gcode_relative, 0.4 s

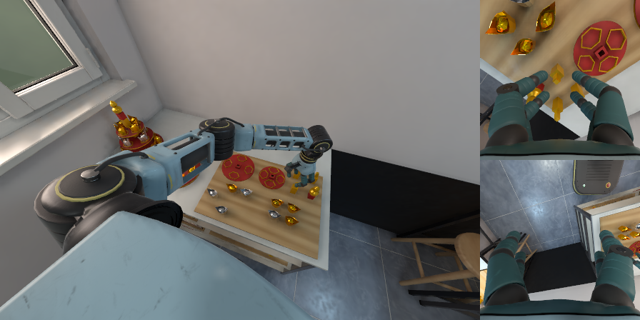R 300 -370 1120, 0 0 -100, 0 100 0, 112, tips 19 -66 131, 19 66 131, -19 66 131, -19 -66 131. L 534 57 885, -1 1 -100, 47 88 0, 34, tips 19 25 131, 19 -25 131, -19 -25 131, -19 25 131. Base. Head 36 52. Camera 114 42 1455, 50 36 -79, 59 -81 0

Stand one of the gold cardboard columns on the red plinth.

T1 G91 G1 X-0.2 Y0.1 Z0.1
T2 G91 G1 X2.1 Y-5.4 Z-10.7 A-0.2 B-0.3 C-1.0 S34.1
